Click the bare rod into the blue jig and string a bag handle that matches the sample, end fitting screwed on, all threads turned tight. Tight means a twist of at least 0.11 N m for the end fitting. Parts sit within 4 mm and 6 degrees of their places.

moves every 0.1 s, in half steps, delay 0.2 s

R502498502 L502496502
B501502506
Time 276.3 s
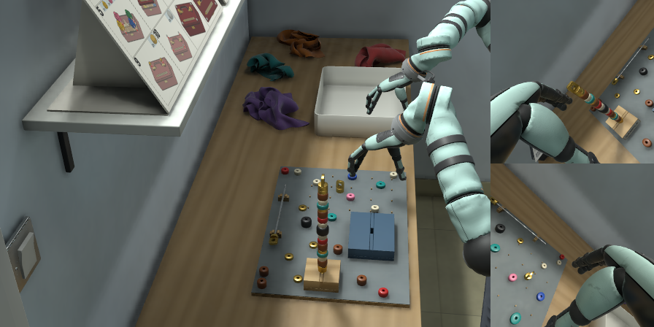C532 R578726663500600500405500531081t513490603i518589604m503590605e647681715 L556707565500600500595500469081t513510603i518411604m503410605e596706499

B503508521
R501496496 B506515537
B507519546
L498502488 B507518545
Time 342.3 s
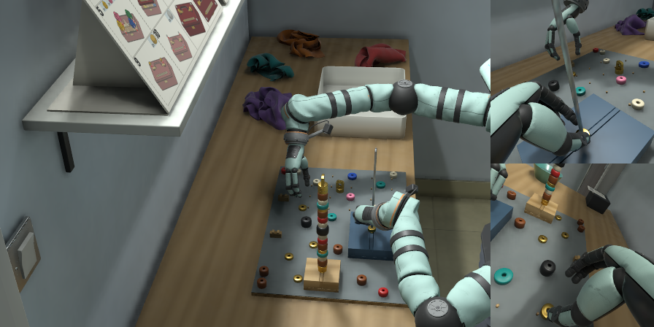C532 R521771646522597486450499414043t513511605i520567605m506567605e593728686 L562775611524582552590501457006t513474604i513448606m505464563e580753505

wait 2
R506496499 Lt500497500i500504500
Lt500496500i501505500
R504498499 Lt500496500i501506500
Lt500496500i501506500
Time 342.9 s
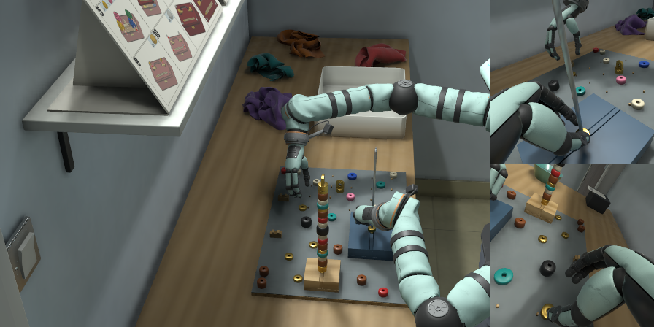C532 R521771646522597486450499414043t513511605i520567605m506567605e594728686 L562775611524582552590501457002t513472604i513450606m505464563e580753505

Lt500496500i501506499
Lt500496500
Lt500498499m500500499
Lt501493497i501507497m500500498
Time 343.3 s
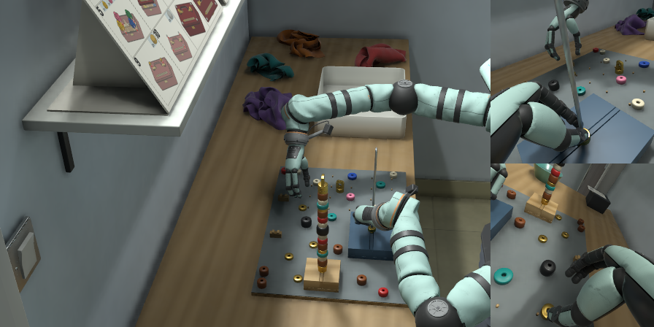C532 R521772646522597486450499414043t513511605i520567605m506567605e593728686 L562775611524582552590500457000t513469605i514455606m505464563e580753505

Lm500500497
Li501507498
L502498500m500500497
L504504499500500498500m500500497
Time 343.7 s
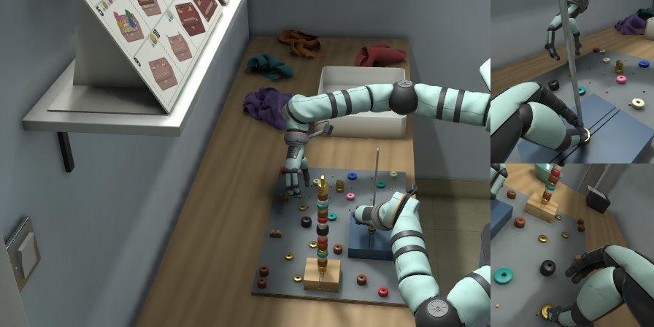C532 R521772646522597486450499414043t513511605i520567605m506567605e593728686 L562775611524582552590500457000t513469604i514456605m505464561e580753505

L504510501t500495499
L502512502t500496499i500505498m500500497
L502512500t500495499i500506498
L502512502500500500500m500499498
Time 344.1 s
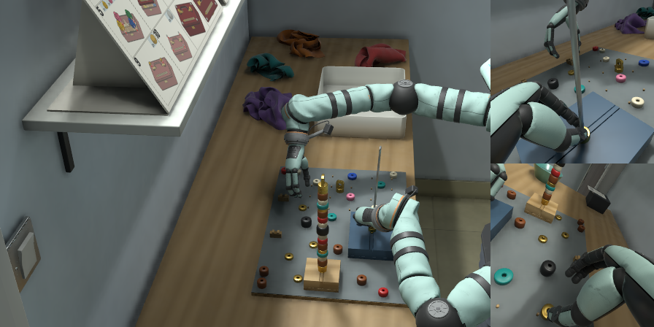C532 R521771646522597486450499414043t513511605i520567605m506567605e593728686 L562776611525582552590500457000t513469604i514456606m505464557e580754505

L502514502t500494498i501507497
Lm500499499
hold
hold
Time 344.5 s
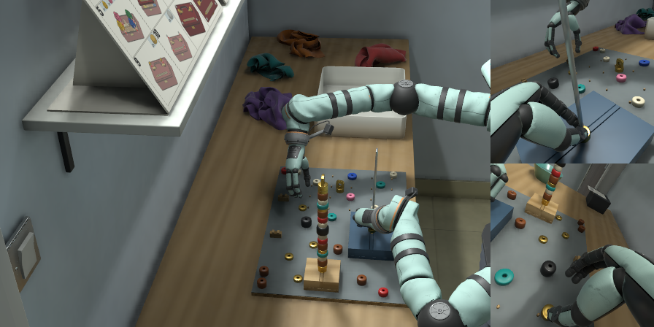C532 R522771646522597487450499414043t513511605i520567605m506567605e593728686 L562776610525582552590500457000t514468604i514456605m505463555e581754504

hold
Rt500499500i500501500
Rt500496500i499505501m499494498
Rt500489501i497512501m498479487
Rt500483499i495518499m499471470
Rt500482498i495516497m500477464
Ri496510498m501489471
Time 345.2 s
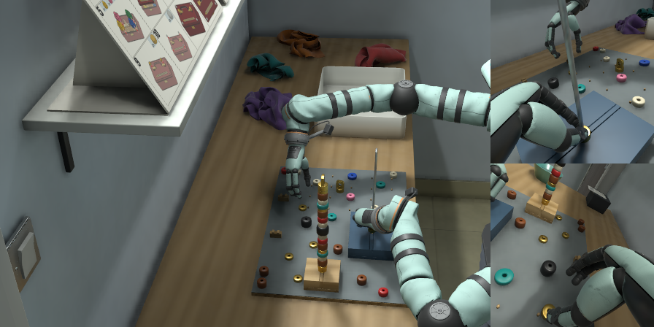C532 R522772646522597487450500414048t513505606i518576607m504554598e593728686 L562776610525582552590500457000t514468604i514456605m505462555e581754504

Rm501499487
Rm501499494
hold
Rm500499498
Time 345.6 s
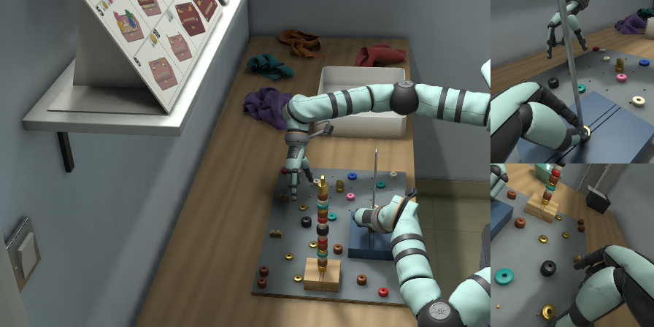C532 R522772646522597487450499414061t513490603i513589604m505537565e593728686 L562776610525582552590500457000t514468604i514456605m505462555e581754504

Rt500507501i499493501 Lt500496499i501506498
R504508501t500510498i499488495 L505506503t500499500i500502500
R504518501t500514493i500485489 L502500500t500501500i500499500
R502522502t500513488i500488487 L495494483t500502500i500498500
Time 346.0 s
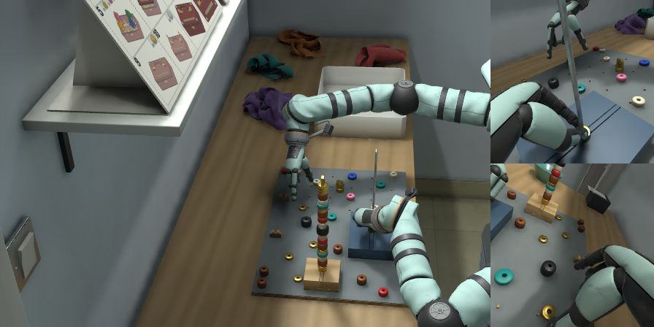C532 R522771646522597487450499414059t513491604i513587604m505536563e593728686 L562776610525582552590500457000t514468604i514456605m505462555e581754504

R502522500t500511488i501490491e496526489 L486490458t500502500i500497500
R504520499502502500500t500507493i500496496e496528489 L477484431500502502500t500505500i499492500m500500502
R506522499i500497499e496526489 L473484411500504502500t499511501i499488500m500499503
R506522499t500503499i500498500e495524487 L475492403500506500500t499516501i499483500m500501505
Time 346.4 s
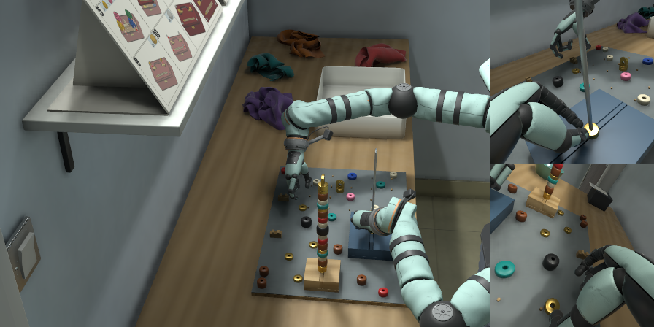C532 R521777647522596486450500414031t513509593i513568592m505536563e593733686 L559775604525582552590500457000t514470604i514454606m505462555e584750496

R504522501t500503499i500499500 L479502402500506500500t499514500i499486500m500501504
R504514501t500505499i500497499m500500498 L480504406500508500500t499508500m500500502
Rt500501500i500499500m500500499 L482504414500508498500m500500503
L486512439500506498500t500501500
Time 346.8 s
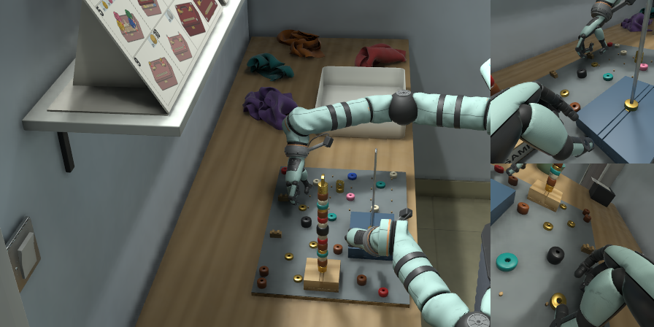C532 R522782647523597487449500414026t513513591i513566592m505536563e594736686 L554775583527582551588501453022t513485605i513437606m505463560e597742481

Ri500501500m500500501 L494522467498504500500i500499500
Rt500499500 L498516488
hold
hold
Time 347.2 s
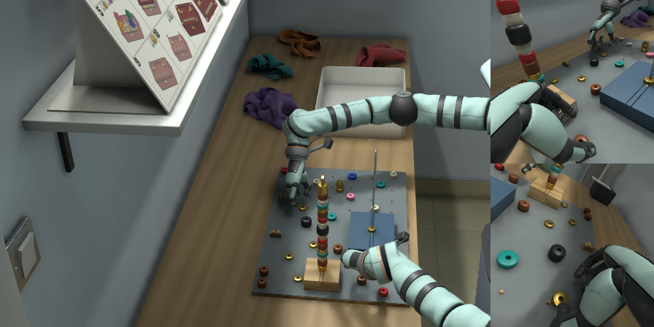C532 R522783646523597487449500414025t513514591i513565591m505536562e594736686 L551778571529582550586500450025t513487605i513435605m505463562e601740477

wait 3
L502498502
R504496501
hold
hold
R504498501
R504500501t500502500i500498501
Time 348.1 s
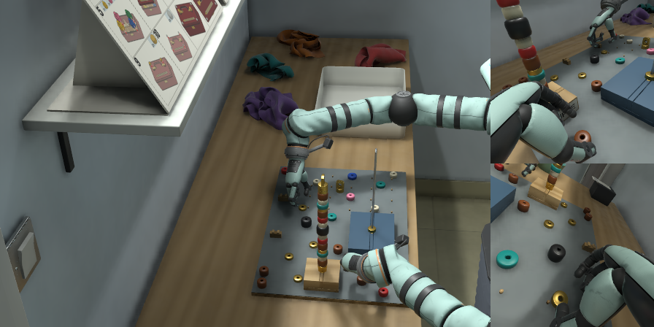C532 R522782647523597487449500414025t513513591i513565591m505536563e594736686 L551779572529582549586500449025t513487604i513435605m505463562e601740477

R504512501t501505500i501495501
R504524501e497530484
R504530501i501495500e497536482
R504530501i500494500e497532484
R504518501t500501500e497520486
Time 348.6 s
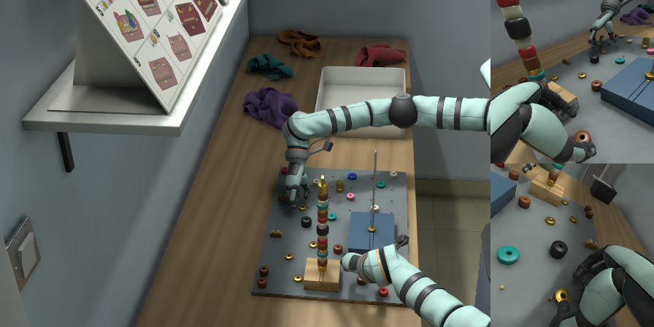C532 R521786647523597487449500414019t514517591i514561592m505536563e594741685 L551779571529582549586500449025t513487604i513435605m505463562e601740477

Rt500502500i500495500 L502496502
Rt500503500i501495500
Rt500504500i501495500
Rt501504500i501495500
